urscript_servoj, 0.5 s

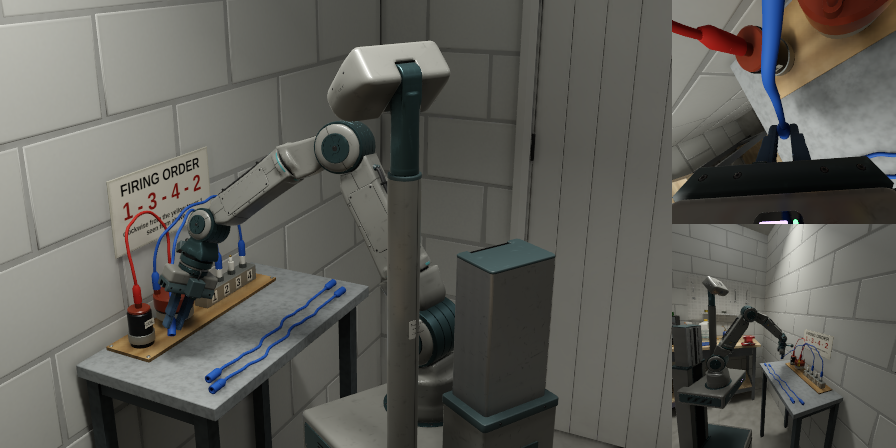R joints -16 25 23 105 16 36 20, 466 366 94, 3 42 -91, 8 -91 -41, 17. Torso joints 453. Base. Camera -1043 820 850, 82 -47 -33, -50 -87 -2
servoj([-0.2847, 0.4382, 0.3978, 1.8355, 0.2752, 0.6294, 0.3553])
rq_move(217)
set_torso([0.453])
set_base([0.000, 0.000, 0.0000])

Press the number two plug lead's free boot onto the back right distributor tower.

servoj([0.0336, 0.4663, 0.5769, 1.6781, 0.2391, 0.7084, -0.3690])
rq_move(255)
set_base([0.000, 0.000, 0.0001])
